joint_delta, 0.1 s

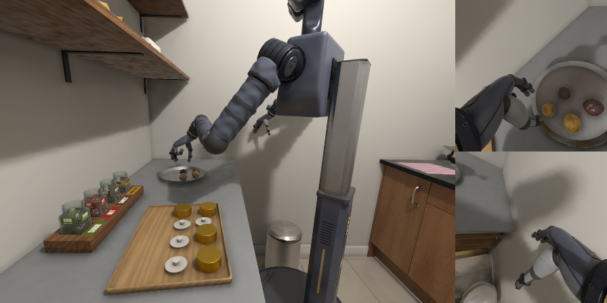R joints 102 86 -129 125 39 -44 63, 442 -359 221, 0 0 -100, 100 0 0, 96, tips 15 -12 123, 21 106 124, 4 106 125, -13 107 122, -28 104 102. L joints 27 23 -38 93 -1 -88 70, 570 218 120, 0 0 -100, -81 -58 0, 52, tips 15 -13 124, 24 -80 125, 6 -80 125, -10 -41 66, -22 -39 60. Torso joints 881. Base. Camera -249 866 395, 61 -76 -22, -78 -63 2

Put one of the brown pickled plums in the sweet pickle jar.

R498498499498497502504500 L524434462434464513522499t500500500i500500500m500500500l500500500 T501 B500500500
